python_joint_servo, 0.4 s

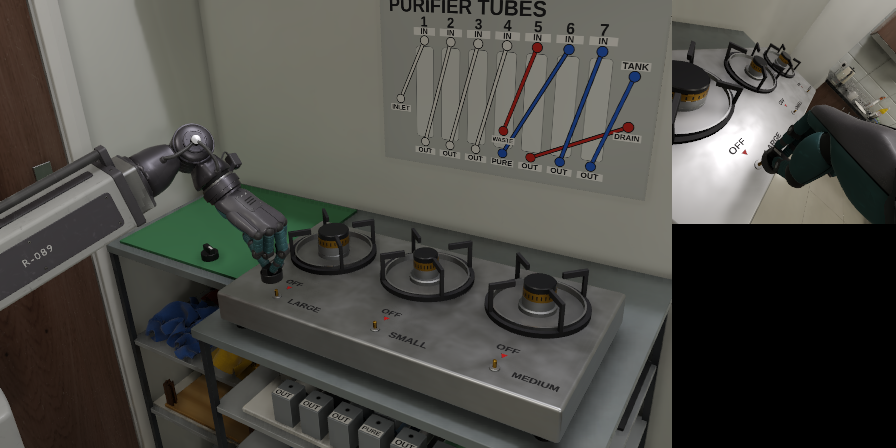R joints 16 104 8 -35 -86 63, 536 -248 150, 1 -3 -100, 13 -99 4, 7, tips 15 37 121, 23 59 122, 6 58 123, -8 29 64, -17 31 56. Torso joints 578. Base. Camera -216 -939 706, 73 53 -44, 56 -82 -7
arm.servo_j([0.284, 1.813, 0.008, -0.612, -1.504, 1.100])
arm.gripper.move(0.007)
arm.move_thumb(0.015, 0.037, 0.121)
arm.move_index(0.023, 0.059, 0.122)
arm.move_middle(0.006, 0.058, 0.123)
arm.move_ring(-0.008, 0.029, 0.064)
arm.move_little(-0.017, 0.031, 0.056)
torso.move(0.578)
base.move(0.000, 0.000, 0.000)

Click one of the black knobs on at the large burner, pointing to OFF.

arm.servo_j([0.280, 1.766, 0.012, -0.619, -1.487, 1.143])
arm.gripper.move(0.000)
arm.move_thumb(0.016, 0.055, 0.113)
arm.move_index(0.022, 0.052, 0.120)
arm.move_middle(0.005, 0.046, 0.116)
arm.move_ring(-0.009, 0.029, 0.063)
arm.move_little(-0.016, 0.031, 0.057)
